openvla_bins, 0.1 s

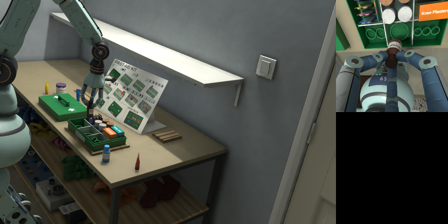R -344 -41 1570, -26 87 42, 2 44 -90, 16, tips 0 -16 146, 14 8 147, -14 8 146. Base. Camera 779, 14 -92 -38

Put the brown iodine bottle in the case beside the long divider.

116 124 143 130 115 123 2 128 128 128 128 128 128 128 128 128 128 128 128
